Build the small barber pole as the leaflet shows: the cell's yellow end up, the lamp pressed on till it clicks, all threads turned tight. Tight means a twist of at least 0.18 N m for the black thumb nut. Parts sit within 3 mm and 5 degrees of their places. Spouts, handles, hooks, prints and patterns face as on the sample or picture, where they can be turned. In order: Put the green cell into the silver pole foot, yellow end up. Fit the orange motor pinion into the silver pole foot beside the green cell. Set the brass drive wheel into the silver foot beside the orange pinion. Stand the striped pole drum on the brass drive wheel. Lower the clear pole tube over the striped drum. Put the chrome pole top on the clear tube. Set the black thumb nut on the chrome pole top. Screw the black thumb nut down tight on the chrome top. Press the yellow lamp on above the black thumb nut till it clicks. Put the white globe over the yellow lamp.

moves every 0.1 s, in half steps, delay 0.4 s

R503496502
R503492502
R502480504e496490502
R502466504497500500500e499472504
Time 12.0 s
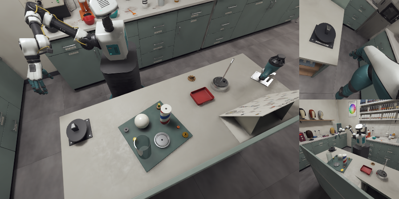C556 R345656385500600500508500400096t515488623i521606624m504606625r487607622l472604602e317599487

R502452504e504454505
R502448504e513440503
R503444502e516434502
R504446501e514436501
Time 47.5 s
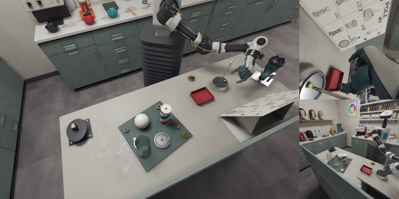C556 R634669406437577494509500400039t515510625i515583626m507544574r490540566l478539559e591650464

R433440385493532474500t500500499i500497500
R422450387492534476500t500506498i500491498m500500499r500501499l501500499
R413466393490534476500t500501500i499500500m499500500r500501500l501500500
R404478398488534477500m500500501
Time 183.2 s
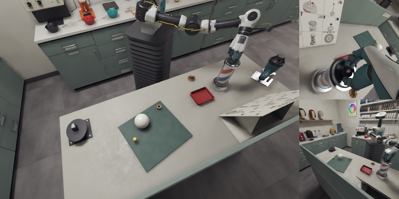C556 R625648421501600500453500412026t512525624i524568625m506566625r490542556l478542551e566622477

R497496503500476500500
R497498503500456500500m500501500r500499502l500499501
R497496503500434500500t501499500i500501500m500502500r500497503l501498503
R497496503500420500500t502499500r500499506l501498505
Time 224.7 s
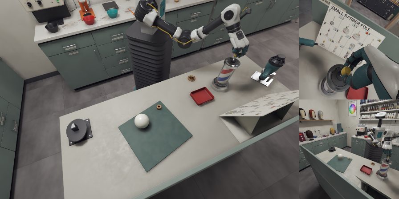C556 R624635421520598510544500410016t515530624i524562625m506560625r490543556l478542551e558644473

R497506503
R497506503
R499508504
R499506504
R499506504
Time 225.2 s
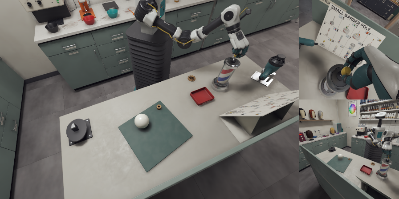C556 R624636421520598510544500410016t515530624i524562625m506560625r490543556l478542551e557644473

R500506502
R500508502
R500508502
R499496504
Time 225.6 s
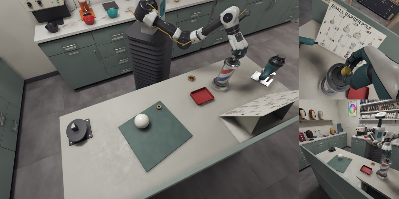C556 R624639421520598510544500410016t515530624i524562625m506560625r490543556l478542551e557646473

hold
hold
hold
Rm500494498
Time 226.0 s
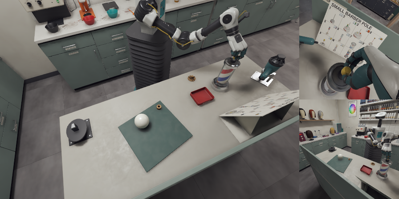C556 R624640421520598510544500410016t515530624i524562625m506560625r490543556l478542551e556647473

hold
Rt501518494i498491497m500493497
R498502501t503529488i497485494m499487494r500500501l500500501
R497506503t504536483i497481492m499483491
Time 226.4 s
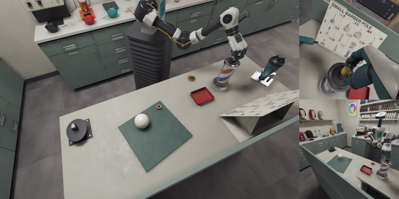C556 R624640421520598510544500410016t515530624i524562625m506560625r490543556l478542551e556646473

R497510503
R497514503t504536483i497480492m498482491r500500499l501500500
R499518504
R499522504m495481491
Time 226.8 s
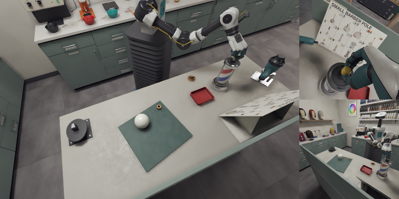C556 R624640421520598510544500410015t515531624i523562625m507560625r490543556l478542551e556646473

R499528504
R499532504
R499534504i495482493m497480490
R499540504
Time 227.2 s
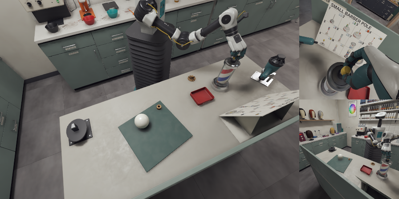C556 R623640421521597509543499410014t515531624i526561625m511561625r490543556l478542551e556647474

R499544504
R504500501500500500500
hold
hold
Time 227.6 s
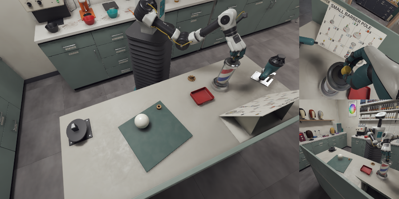C556 R623641421522597508543498410014t515532623i526561625m509561626r490543556l478542551e555648474

hold
R500502502
hold
Rt505534484i495483493m495482490
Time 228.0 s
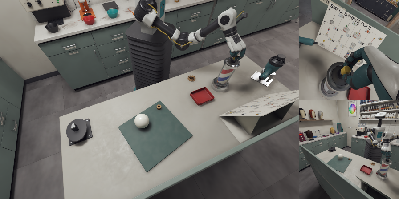C556 R623640420523597508543498410014t515532623i526561625m510560626r490543556l478542551e555649474

Rt502517494i497492497m497491496
Rt501499500i501500500m501501500
R498500500t501497500i501502500m504503500
Rt500496500i501504500m502505500
Rt500492500i500509500m501512500r500498502l500499502
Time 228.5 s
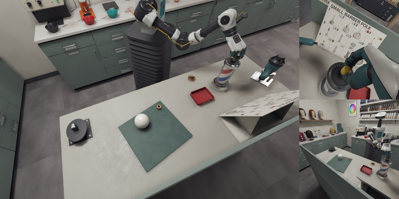C556 R623640421523597508543498410014t514532623i525561625m508560626r490543556l478542551e555648474

Rt501492501i498507500m499509500r500499504l500499503
Rt501496501i498503500m498504500r500499503l501497504
Rt501500501i498500500m497500500r500499506l501499505
Rt500502500m498499500
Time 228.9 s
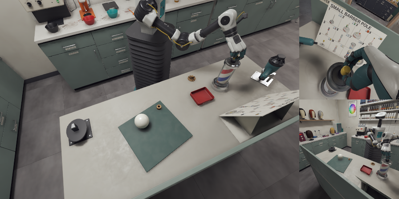C556 R623641420522597508543498410021t514528623i526564625m509563625r490543556l478542551e555649474

Rr500499504l500500503
Rr500500502
Rr500500502l500500501
Rl500500501
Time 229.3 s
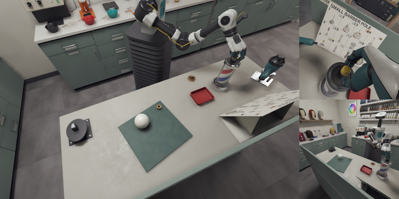C556 R623641420522597508543498410034t515522624i524570625m507571625r490541561l479539556e555649474

hold
hold
R499496504
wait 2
R499472504
R499444504500502500500t500494500i500506500m500506500
R494420499500508500500t500482500i500518500m500518500
R484418490500518498500t500471500i500529500m500528500
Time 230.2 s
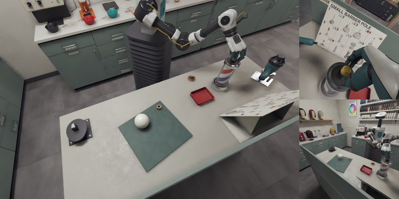C556 R623641420522597508543498410032t515523624i524570625m506571625r490540566l478539560e555649474

R462430464501532496500t500473499i500526499m500527500
R435450437501544494500
R412476412502552492500m500506499
R402496404502552492500
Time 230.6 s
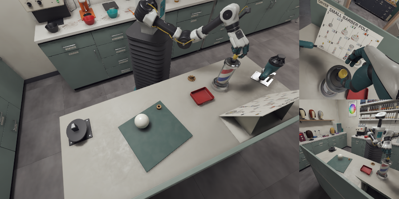C556 R623632420522597508541498409047t515516624i524578626m506578626r490540566l478539560e558643473

R399514399500550492500
R399522401499546494500
R397532407499544494500
R395536408498546493500
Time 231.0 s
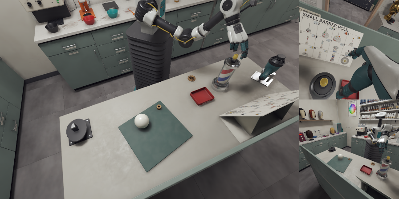C556 R612622408528596502515498401096t515489623i524604625m507605626r490540566l478539560e557638464

R394540410498546493500
R394540414497546495500
R393544418497546495500
R389548423497546495500
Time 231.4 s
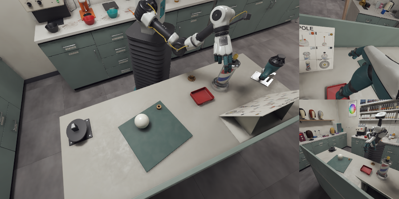C556 R592627387532594493481499402096t515489623i524604625m507604625r490540566l478539560e545644450

R386548429497548495500
R382548434497548497500
R381550440497550497500
R377550447497550497500
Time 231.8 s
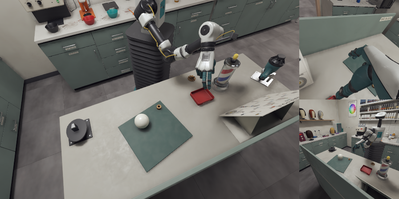C556 R570636368532593481451499413096t515489623i524604625m507605625r490540566l478539560e528650438

R375550455497550497500
R369550462496550499500
R369550470498550500500
R368550478498548500500
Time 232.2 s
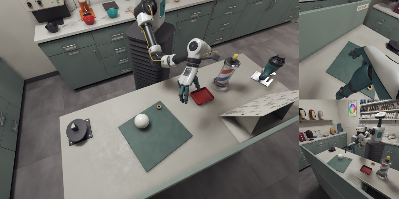C556 R546647353526591469425499434096t515489623i524604625m507605625r490540566l478539560e508653430

R365552487500548500500
R367552496500546500500
R386550505500540500500
R403548509500534500500
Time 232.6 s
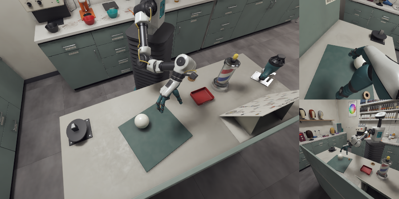C556 R520658344515590460407499463096t515489623i524604625m507605625r490540566l478539560e487651425

R429550513502524499500
R453550515502516499500
R476540515502508500500
R489522510
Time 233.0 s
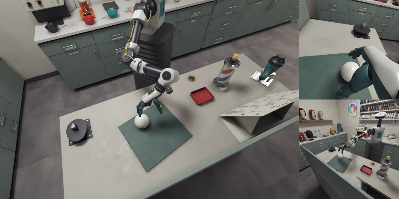C556 R494669342502590457400499494096t515489623i524604625m507605625r490540566l478539560e464639423

hold
hold
hold
hold
